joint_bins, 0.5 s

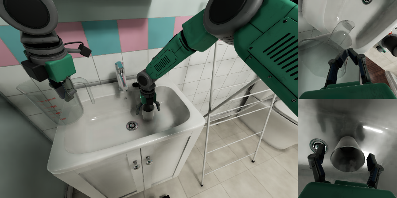R joints 115 -1 25 82 -36 -41 41, 559 -130 55, 0 0 -100, 0 -100 0, 104. L joints 141 20 55 110 -59 -73 32, 443 144 319, 14 18 -97, -60 -77 -23, 6. Torso joints 234. Base. Head -15 41. Camera 126 -21 543, 72 -19 -67, -25 -97 0

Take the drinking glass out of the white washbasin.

125 127 127 126 128 129 127 141 128 128 128 128 128 128 128 0 128 128 128 128 128 128
